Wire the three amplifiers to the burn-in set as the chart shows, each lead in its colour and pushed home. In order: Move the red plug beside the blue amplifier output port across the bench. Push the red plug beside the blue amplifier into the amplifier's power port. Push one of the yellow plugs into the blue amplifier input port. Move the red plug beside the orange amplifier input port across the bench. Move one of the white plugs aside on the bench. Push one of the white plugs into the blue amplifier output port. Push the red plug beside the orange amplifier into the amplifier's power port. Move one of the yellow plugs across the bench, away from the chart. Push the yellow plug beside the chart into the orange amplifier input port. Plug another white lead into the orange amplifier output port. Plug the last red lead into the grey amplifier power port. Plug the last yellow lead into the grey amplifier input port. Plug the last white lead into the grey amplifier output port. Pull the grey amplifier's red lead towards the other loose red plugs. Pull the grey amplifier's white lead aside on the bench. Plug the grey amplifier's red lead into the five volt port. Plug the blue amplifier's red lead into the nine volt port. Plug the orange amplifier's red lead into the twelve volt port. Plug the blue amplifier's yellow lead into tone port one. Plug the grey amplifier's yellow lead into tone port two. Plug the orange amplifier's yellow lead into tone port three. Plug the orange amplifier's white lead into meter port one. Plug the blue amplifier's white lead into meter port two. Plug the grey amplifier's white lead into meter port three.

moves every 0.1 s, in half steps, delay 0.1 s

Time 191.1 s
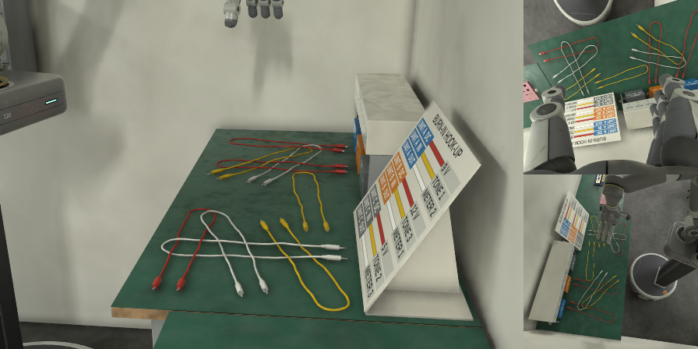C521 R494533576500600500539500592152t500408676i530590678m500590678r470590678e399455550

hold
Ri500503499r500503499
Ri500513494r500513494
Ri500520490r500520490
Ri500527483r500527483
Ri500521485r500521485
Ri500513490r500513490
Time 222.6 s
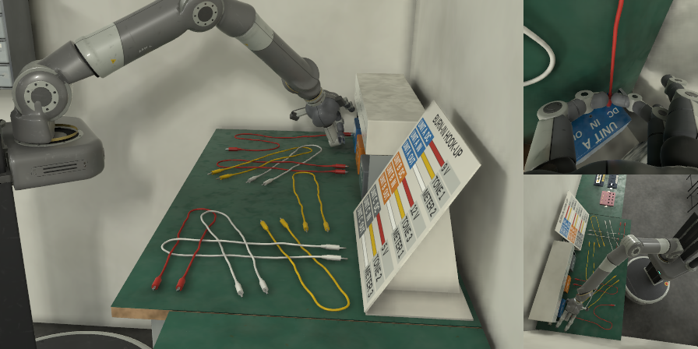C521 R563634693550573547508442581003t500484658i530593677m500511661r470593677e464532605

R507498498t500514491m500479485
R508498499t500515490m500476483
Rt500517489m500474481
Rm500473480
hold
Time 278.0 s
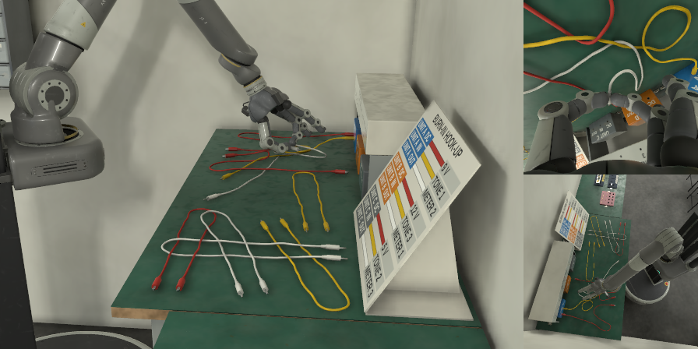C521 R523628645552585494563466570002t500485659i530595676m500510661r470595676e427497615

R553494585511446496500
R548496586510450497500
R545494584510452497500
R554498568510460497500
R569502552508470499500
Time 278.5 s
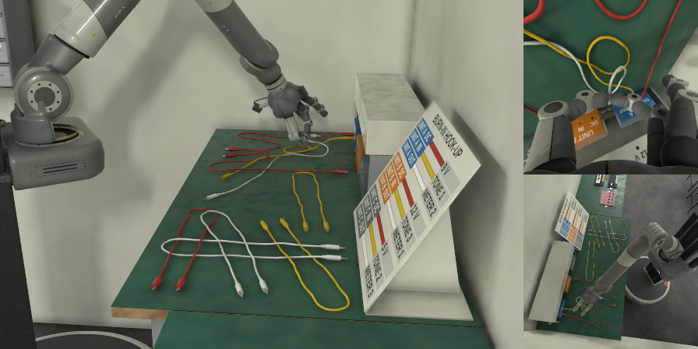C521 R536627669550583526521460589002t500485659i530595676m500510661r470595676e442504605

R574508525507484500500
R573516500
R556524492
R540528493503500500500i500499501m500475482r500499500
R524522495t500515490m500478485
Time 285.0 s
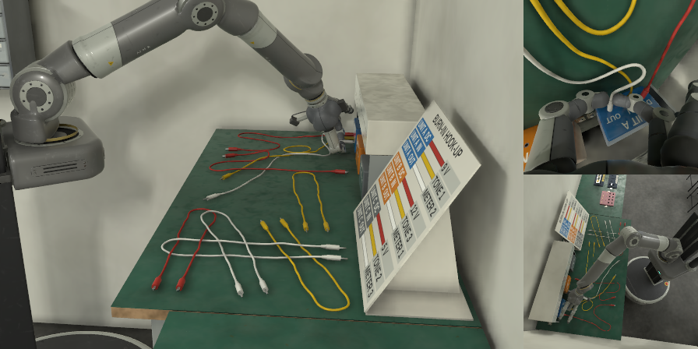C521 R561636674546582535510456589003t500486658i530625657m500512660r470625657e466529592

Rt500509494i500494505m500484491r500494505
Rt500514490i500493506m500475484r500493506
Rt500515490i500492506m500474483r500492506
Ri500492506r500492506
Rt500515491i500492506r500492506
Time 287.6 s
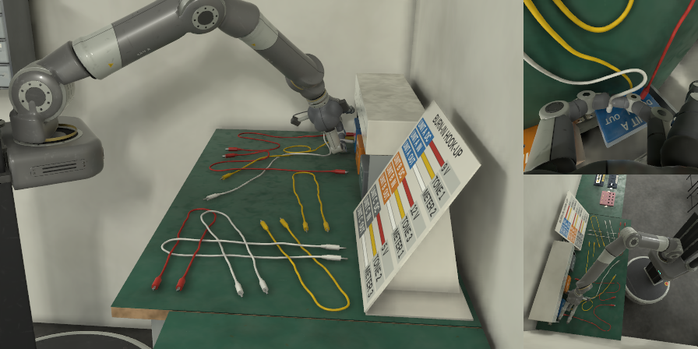C521 R561637674546582535510456589000t500488656i530626656m500508657r470626656e467531592

R520494490
R512494491
R510494493r500499500
hold
R512496494
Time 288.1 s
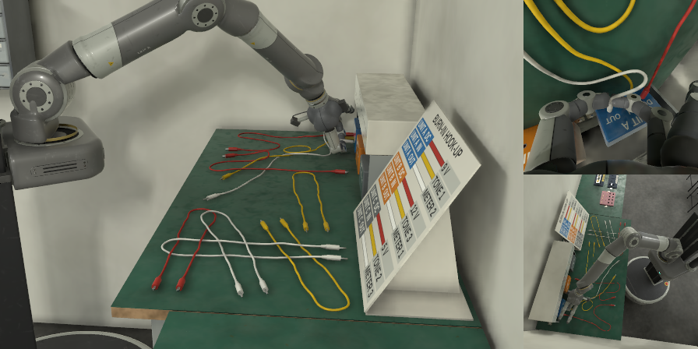C521 R561637674546582534510456589000t500488656i530626656m500508658r470626656e466530593

hold
R515494494
R518494493
R523494492
R527494490
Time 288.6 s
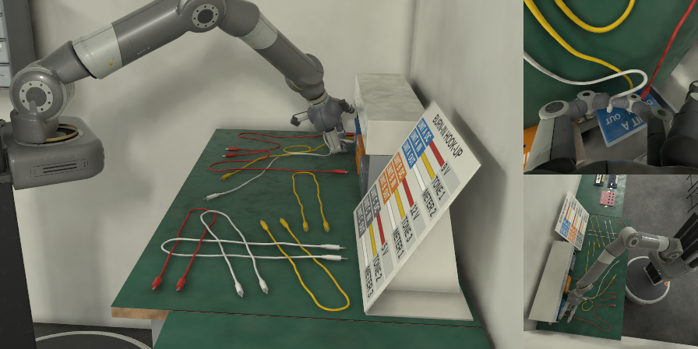C521 R561637674546582534510457589000t500488656i530626656m500508657r470626655e467530593

R532492491
R537492490
R540492490r500500501
hold
R538492486
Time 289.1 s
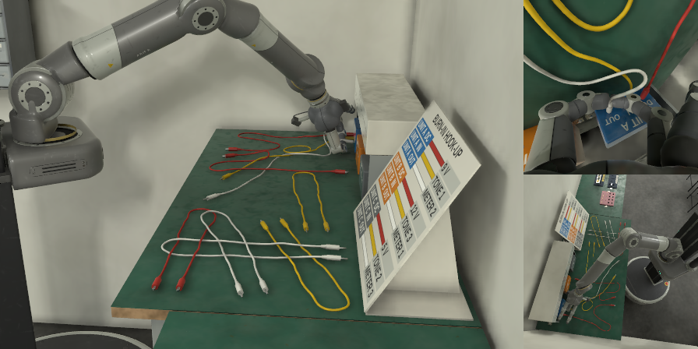C521 R562637674546582535511456589000t500488655i530626656m500508656r470627655e467532593

R527492488
R516492489r500501499
R514492491
R516494492
R516494492
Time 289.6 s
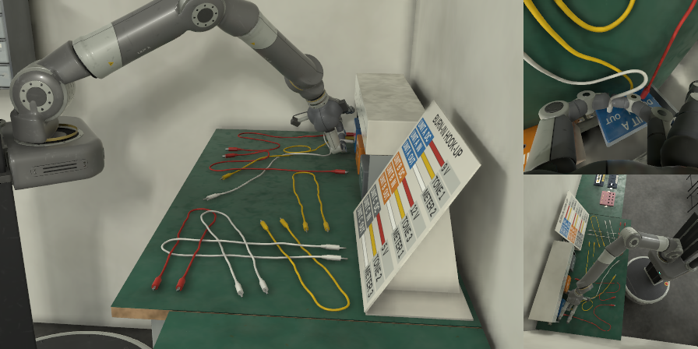C521 R561637674546582534510456589000t500488655i530626656m500508657r470626655e466530593

hold
R515494494t500494502i500499501m500505502r500498501
R508496496t500490503m500513503
R501500498t500489503m500514503r500500499
R492504501t500492502m500511502r500505496
R491502506500498500500t500498500m500501500r500505496
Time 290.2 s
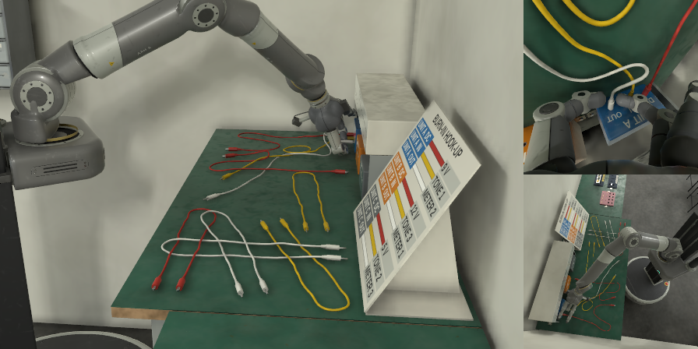C521 R562636673547581534510456589018t500479658i530625657m500520660r470620661e466530593

Rm500497499r500505496
R496500502t500501500m500496499r500501498
R496498499
R498496499t500502500r500502498
Rm500499500r500503497
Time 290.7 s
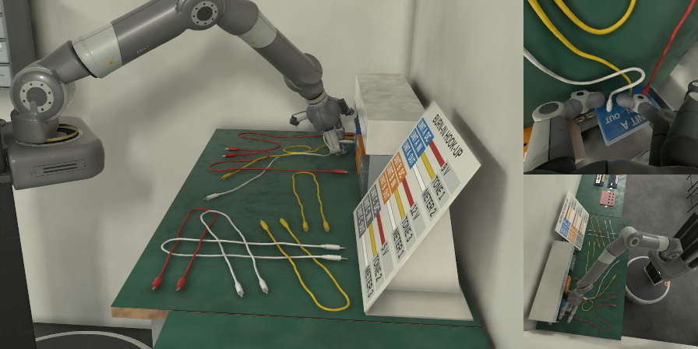C521 R561636674546582535510457590017t500478658i530625657m500519660r470621661e466529593

R500498497t500501500r500503497
R500500497r500505496
Rr500505496
hold
Rr500502498
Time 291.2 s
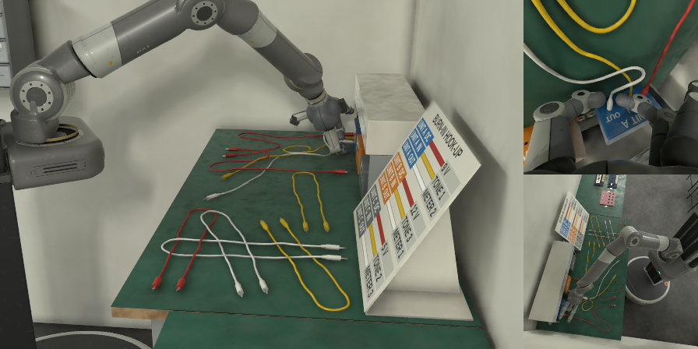C521 R561636674546581535510456589015t500479658i530625657m500518660r470624658e466529592

hold
R500498500
hold
hold
R499498502
hold
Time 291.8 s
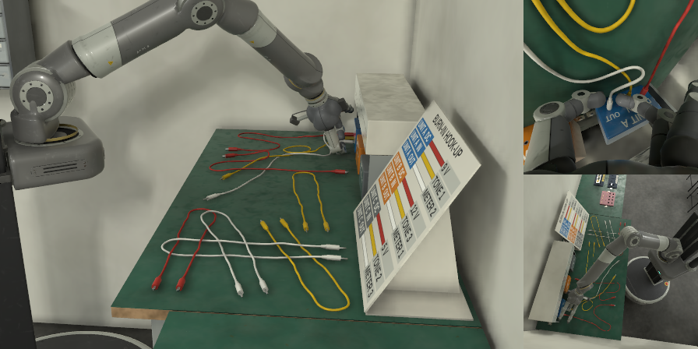C521 R561636674546581535510456589015t500480658i530625657m500518660r470624657e466529592

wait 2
Rt500502500m500498500
Rt500505500m500495500
hold
Rt500504500m500495500
Rt500504500m500495500
Rt500499500m500495500
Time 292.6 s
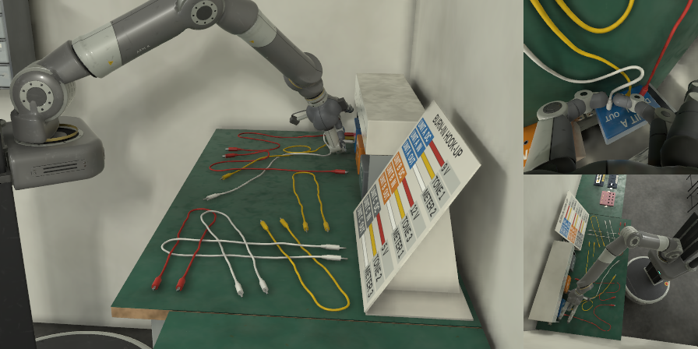C521 R561635674546582535510456589006t500484658i530625657m500513660r470624657e466528593

Rt500501499m500498499
Rt500507495i500495504m500488492r500495504
Rt500514491i500493506m500480486r500493506
Rt500517490i500493506m500476483r500492506
Ri500492506r500492506
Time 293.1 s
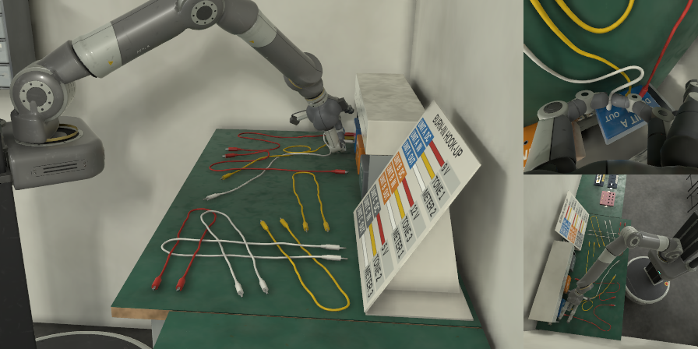C521 R561635674546582535510456589001t500486657i530621660m500510659r470621660e466529593

Ri500492506m500476484r500492506
Ri500492506r500492505
Ri500492505r500492505
Ri500492505r500492505
Ri500506495r500504498
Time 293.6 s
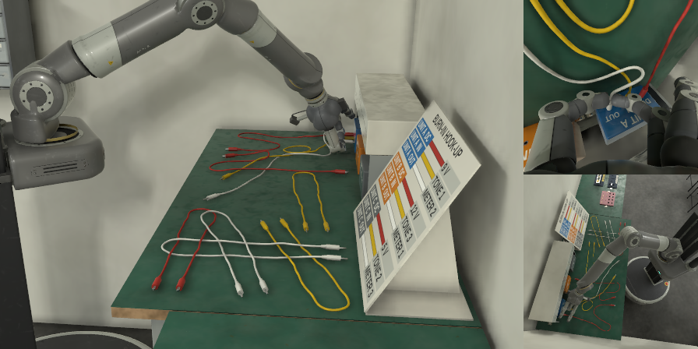C521 R561635674546581535509456589000t500487657i530609669m500510659r470609669e466529593

Ri500515489r500515489
hold
Ri500512491r500513489
Ri500507494r500508493
Rr500504496
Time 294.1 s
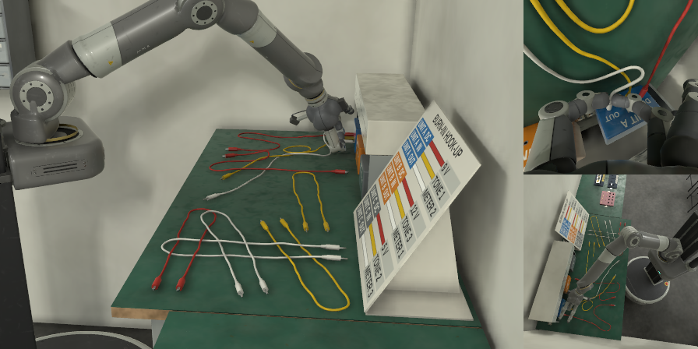C521 R561635674546581535509456589000t500487657i530622659m500510659r470622659e466529592

Ri500502498r500501499
hold
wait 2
R504498498
R510498497
R515496496
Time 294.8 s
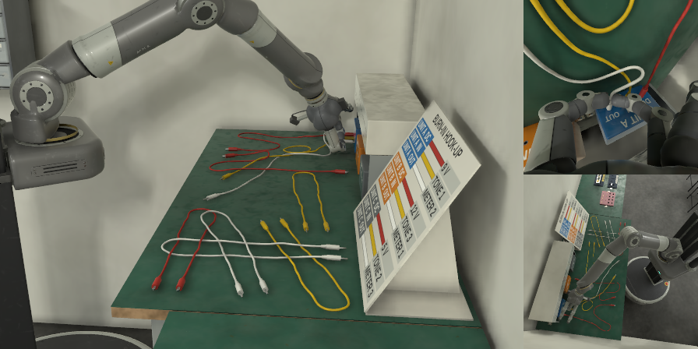C521 R561635674546582535509456589000t500487657i530626656m500510659r470626655e466529592

R519496494
R525496494
R529496492
R530496490
R527496490
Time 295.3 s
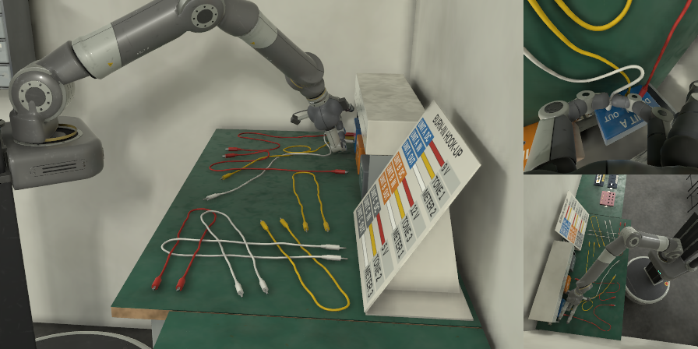C521 R561635674546582535510456589000t500487656i530626656m500510658r470626655e467530592

R519496492
R513498492
R512498494500500500500
hold
R514498495
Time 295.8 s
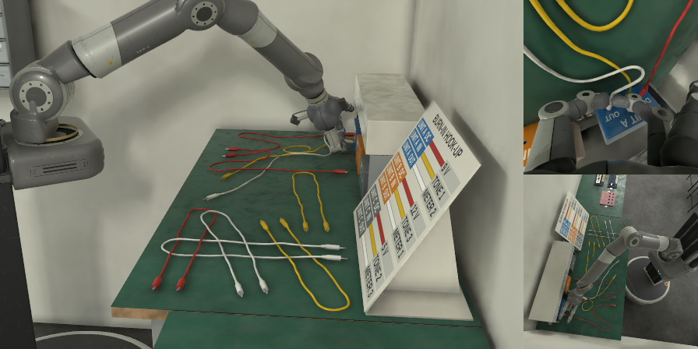C521 R561635674546581535510456589000t500487656i530626656m500510658r470626655e466529593

hold
hold
R509500494
R506500495
R505502496
R505504496
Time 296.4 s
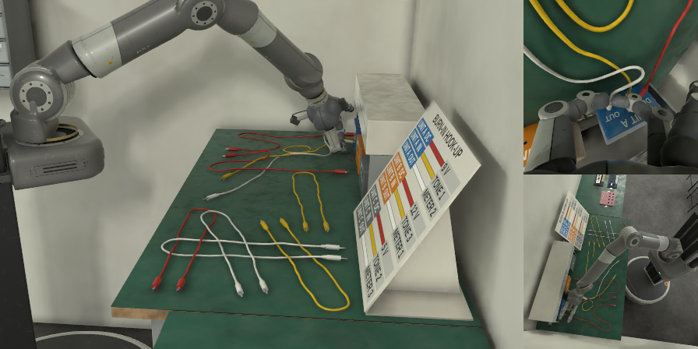C521 R561636674546581535510456589000t500487656i530626656m500510658r470626655e466529593

hold
hold
hold
R510500497
R515500496
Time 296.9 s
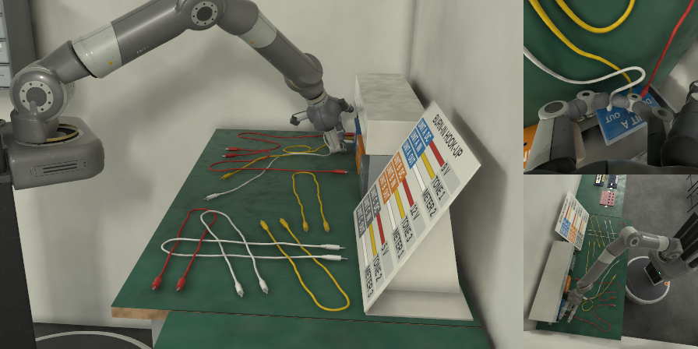C521 R561636674546582535510456589000t500487656i530626656m500510658r470626655e466529593

R519500494
R523498492
R526498492
R529498492
hold
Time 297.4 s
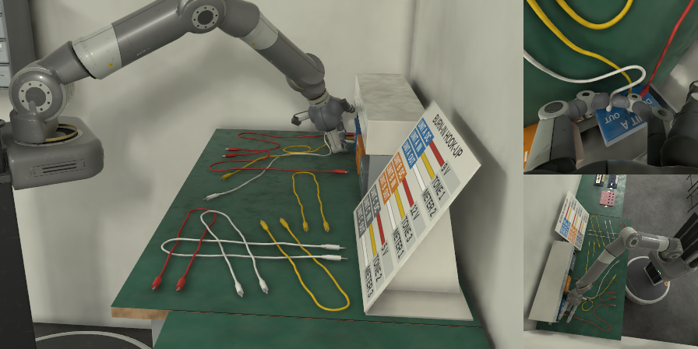C521 R562636674546582535510456589000t500487656i530626656m500510658r470626655e467531593

R520498493
R510498493
R504498495
R502498497
hold
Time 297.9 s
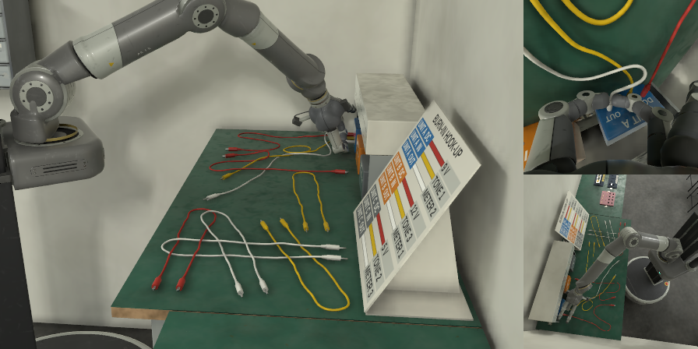C521 R563636674547581535510456589000t500487656i530626656m500510658r470626655e467530593

hold
R502500497t500492502i500499501m500510502r500499501
R500500497t500491502m500512502
Rt500490502m500513502r500499501
R498500499t500495501m500506501
R488494499t500499500m500499500
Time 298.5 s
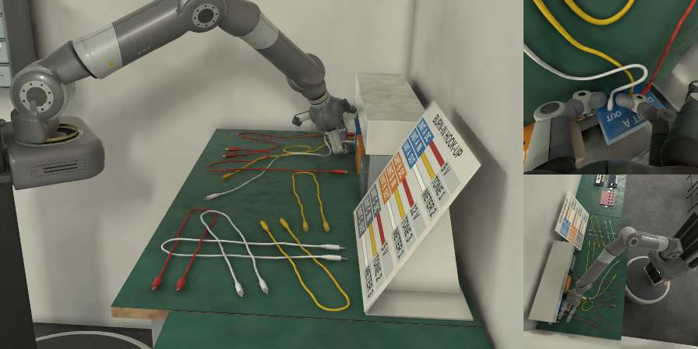C521 R562636673546581535510456589017t500480658i530625656m500520660r470625656e467530592

R478486496t500502500
R463482492m500497500
R455484484497502500500
R464486455490502500500m500499500
R477488428484504501500e474462481
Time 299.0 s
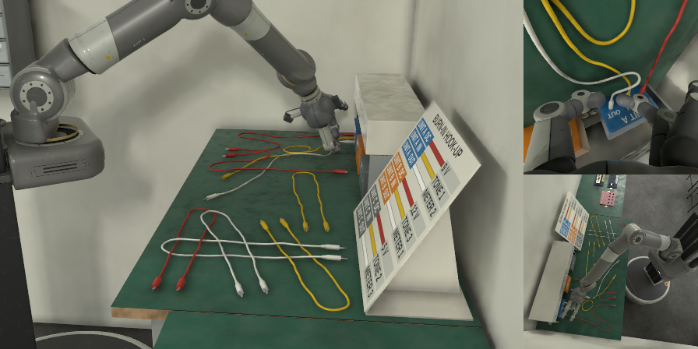C521 R555633671547582534510457590016t500480658i530625657m500519660r470625656e461522592

R485492406480506503500
R487492400478506503500
R489494402478506503500
R491496403479506502500
R493500412480506503500
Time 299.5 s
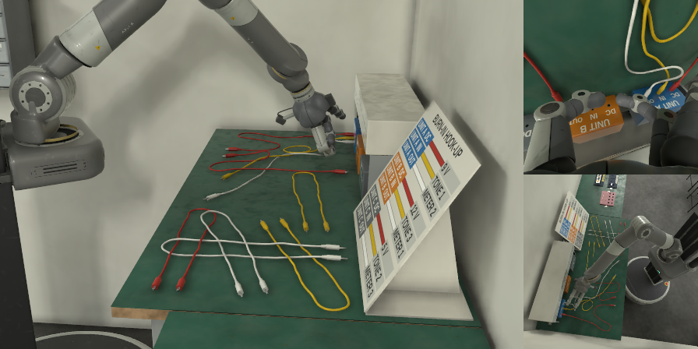C521 R550630647547587517515473595015t500480658i530625657m500518660r470625656e454511587

R495502426482506504500
R501506443483508502500
R502510461486506502500
R502508477490504500500
R502506487494502501500
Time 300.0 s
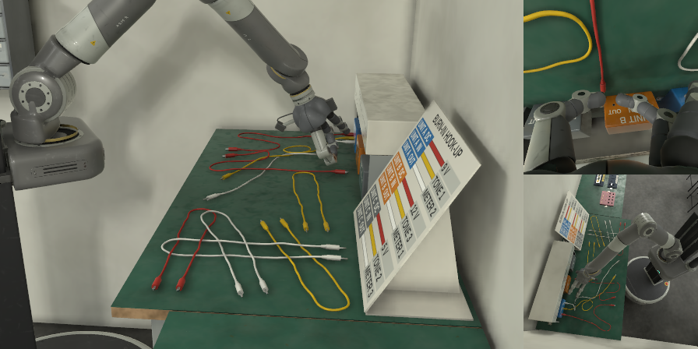C521 R549631628546589501520489597015t500480658i530625657m500518660r470625656e451508587

hold
hold
R500498500498500499500
hold
hold
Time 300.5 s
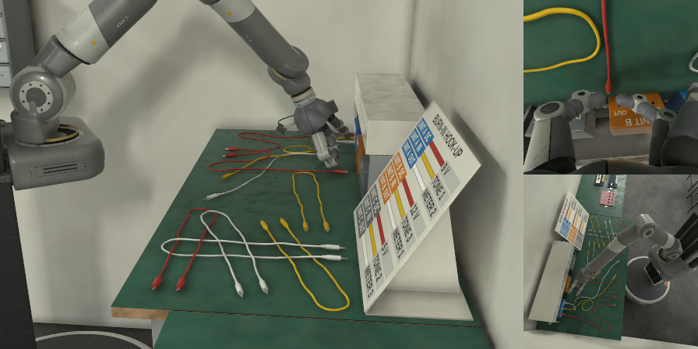C521 R549632626546589498521491597015t500480658i530625657m500518660r470625656e451508588

hold
R500508500500498500500
R501516498500496500500
R501522498500496500500
R501524498
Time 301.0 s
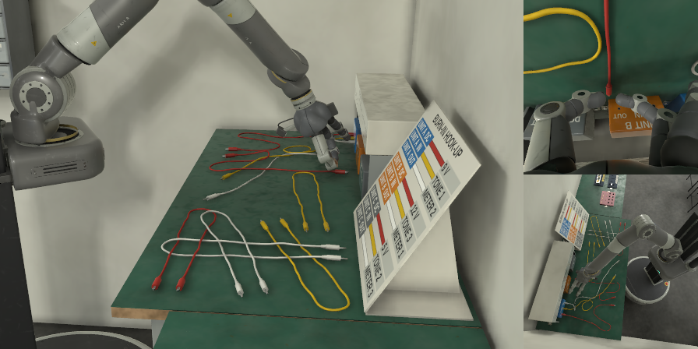C521 R550634626546589499519492598015t500480658i530625657m500518660r470625656e452509588

R501522498500498500500
R501520498
R500512500
R499506502
hold
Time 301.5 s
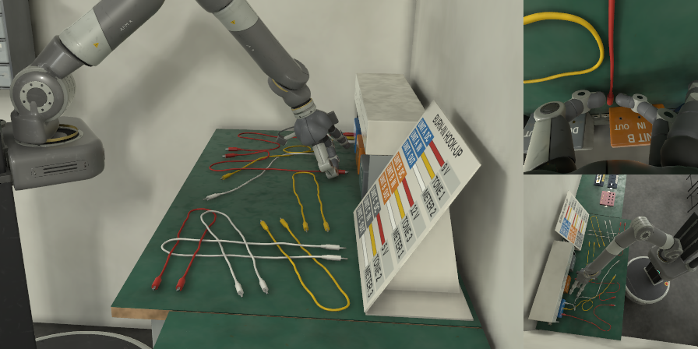C521 R550639625546589499518492598015t500480658i530625657m500518660r470625656e454512590

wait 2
Rt500504500m500495500
hold
Rt500504500m500495500
Rt500504500m500494500
Rt500504500m500495500
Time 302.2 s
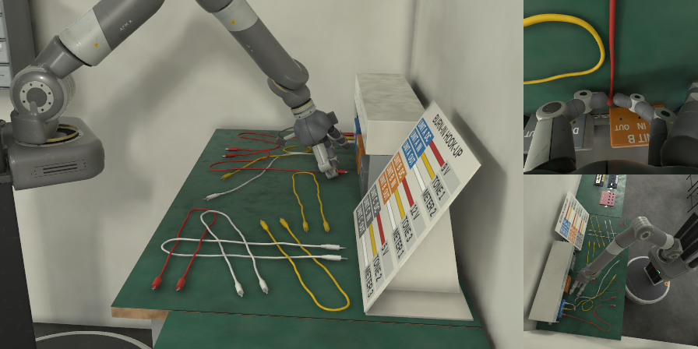C521 R550640625546589499518492598007t500483658i530625657m500514660r470625656e454512590

Rt500504500m500494500
Rt500505497i500497503m500490494r500497503
Rt500511492i500493506m500481486r500493506
Rt500516488i500493506m500474479r500493506
Ri500492506m500475481r500492506
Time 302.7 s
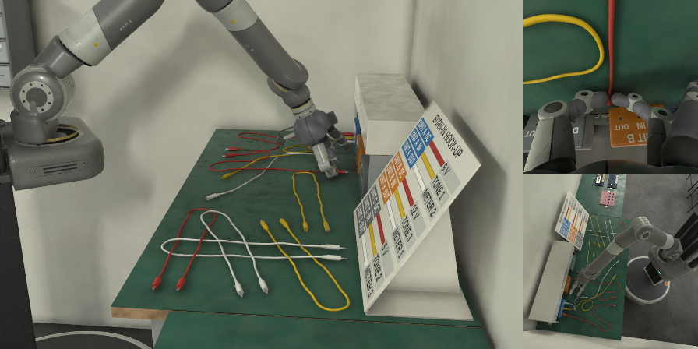C521 R550639626546589499518492598004t500484659i530622659m500511661r470622659e454512590

R500500500t500518488i500492506m500473480r500492506
R500498500i500492506r500492506
R496492499i500492506r500492505
R490486500i500492506r500492505
R486482502i500492505r500492505
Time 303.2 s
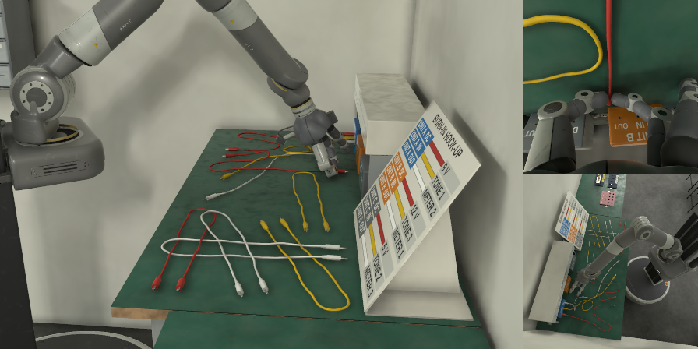C521 R549639626546589500518491598003t500484659i530615665m500511661r470610668e453511589

R488480503t500517489i500492505m500475483r500492505
R492480501t500513491i500492505m500480487r500491504
R494484501t500510494i500492505m500485491r500493504
R497492500t500509494i500492504m500486492r500495502
R500496500i500496502r500496501
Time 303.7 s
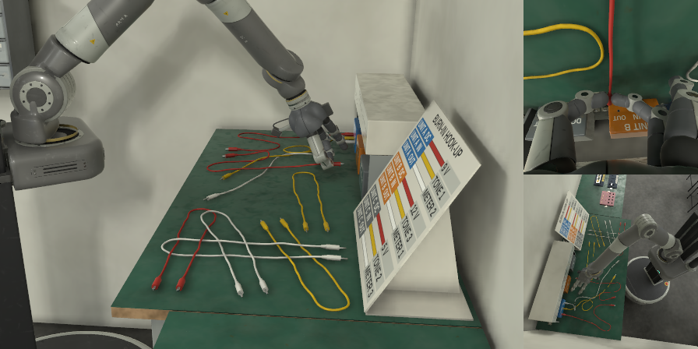C521 R546634626546589499518491598003t500484659i530602673m500511661r470597675e450507589

Ri500498501r500499500
Ri500498501r500499500
hold
hold
R494496511506498499500
R489492524511496498500
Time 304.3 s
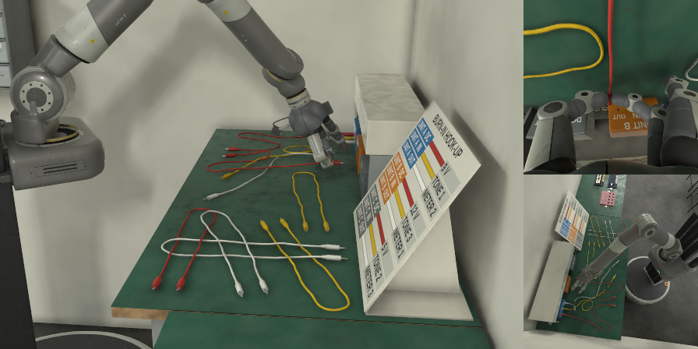C521 R546633627546589500518491598003t500484659i530596676m500511661r470593677e450507589

R485488536517496498500
R478486549521494498500
R473484562528492499500
R473480572532494497500t500510494m500485491r500501500
R494482568530496497500t500512493m500482489
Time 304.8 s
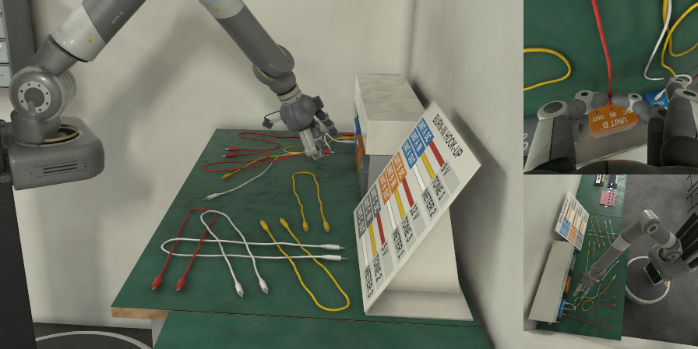C521 R541629641548586520512471595003t500484659i530596676m500511661r470593677e447504585

R519492554526496499500t500513491m500480487
R546506525517498500500t500515490m500477485
R560518500t500516489m500475483
R552526494t500518488m500473481
R536528495501500498500
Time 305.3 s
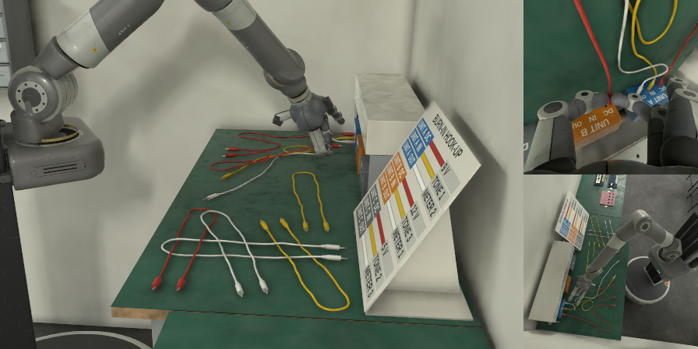C521 R550630650548581534511457589003t500484659i530596676m500511661r470594677e454511579

R520520497e517522498
R508510499t500517488m500475482
Rt500515490i500499500m500477485r500499500
Rt500512492i500497501m500482489r500496501
R500500500t500509494m500486492r500497501
Ri500498501r500500501
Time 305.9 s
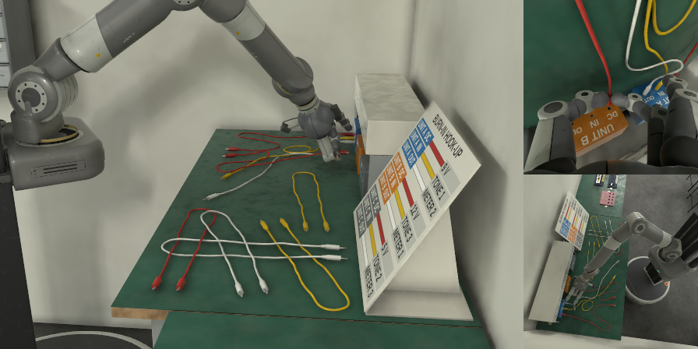C521 R554634649548581534510456589003t500484659i530595677m500511661r470592677e459517577

Ri500499500r500502499
hold
Ri500509496r500508496
Ri500516492r500516492
Ri500516491r500516491
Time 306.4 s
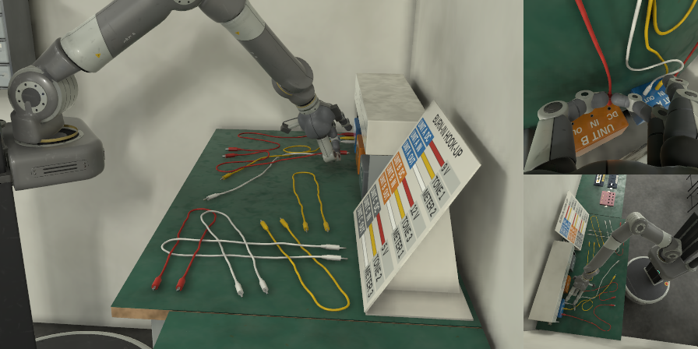C521 R554634649548581534510456589003t500484659i530598675m500511661r470597675e459517578

Ri500515490r500515490
Ri500515489r500515490
Ri500514489r500512491
Ri500510492r500509493
Ri500506495r500507494
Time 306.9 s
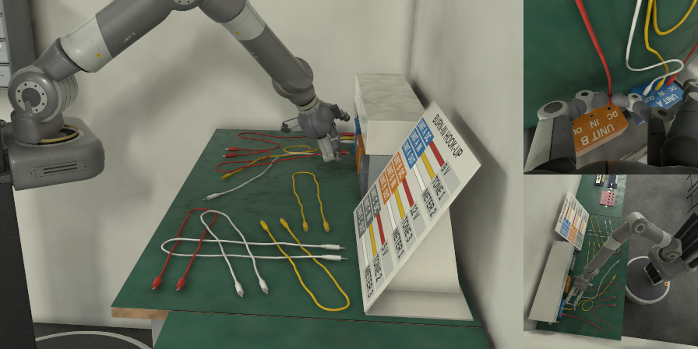C521 R554634649548581534510456589003t500484659i530622659m500511661r470620660e459517578

hold
hold
R504498501
R508498499
R510498497
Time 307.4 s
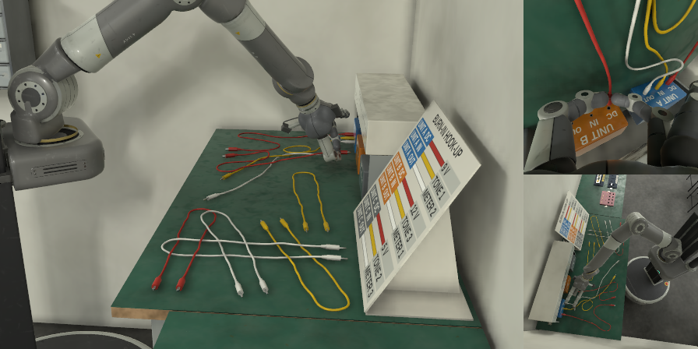C521 R554634649548581534510456589003t500484659i530626656m500511661r470627655e459517577

R510498497
R510498500
R510500500
R508502499
R506502499
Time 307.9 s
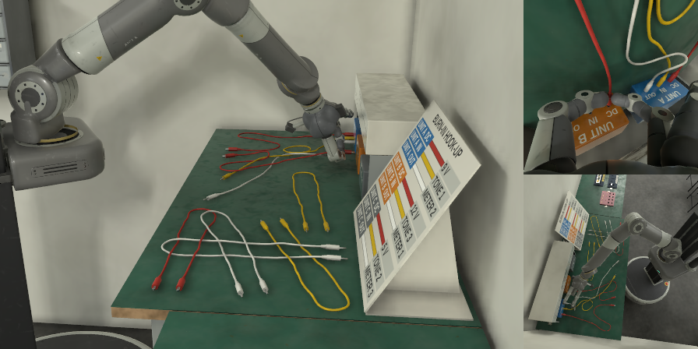C521 R557633649548581534510456589003t500484659i530626656m500511661r470627655e460519576

R504502501
R504500501
R506500499
R508500499
hold
